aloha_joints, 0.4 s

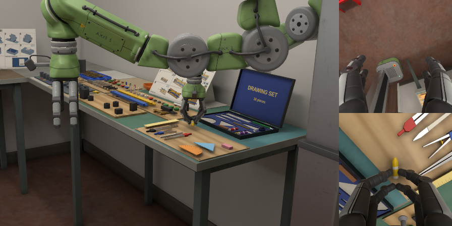R joints -11 45 2 38 148 102 102, 642 -92 33, 1 0 -100, 55 84 0, 8, tips 18 -12 146, 18 12 146, -18 7 144, -18 -7 144. L joints 55 -18 89 45 114 155 -143, 320 532 216, 0 0 -100, 92 -38 0, 126, tips 18 74 147, 18 -74 147, -18 -74 147, -18 74 147. Torso joints 772. Base. Camera -635 862 495, 80 -53 -26, -55 -84 3
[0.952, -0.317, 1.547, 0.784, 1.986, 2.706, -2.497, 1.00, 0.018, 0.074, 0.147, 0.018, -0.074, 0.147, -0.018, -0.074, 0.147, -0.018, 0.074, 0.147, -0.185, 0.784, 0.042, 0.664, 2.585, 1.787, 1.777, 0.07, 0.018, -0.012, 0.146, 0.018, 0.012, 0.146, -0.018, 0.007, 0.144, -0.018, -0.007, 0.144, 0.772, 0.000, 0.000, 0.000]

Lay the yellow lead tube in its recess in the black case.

[0.951, -0.317, 1.546, 0.784, 1.987, 2.706, -2.496, 1.00, 0.018, 0.074, 0.147, 0.018, -0.074, 0.147, -0.018, -0.074, 0.147, -0.018, 0.074, 0.147, -0.165, 0.535, 0.236, 0.865, 2.485, 1.999, 1.209, 0.00, 0.018, -0.008, 0.144, 0.018, 0.006, 0.144, -0.018, 0.006, 0.143, -0.018, -0.006, 0.144, 0.772, 0.000, 0.000, 0.000]
